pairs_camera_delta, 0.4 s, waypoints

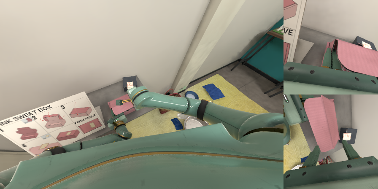R -57 28 570, -27 7 96, -42 -90 -5, 66. L -200 111 652, -50 -57 65, 85 -46 24, 2. Base. Head -10 58. Camera 1530, 1 -54 -84

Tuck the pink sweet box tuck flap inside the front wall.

R: position x=-5 y=+2 z=+36 rotation rx=+0.1 ry=+0.3 rz=+0.7 | L: position x=+0 y=+0 z=+0 rotation rx=+0.2 ry=-0.2 rz=+0.1 grip=-2 | base forward=+0 left=+0 turn_left=+0.0 | head pan=+0.1 tilt=+0.0
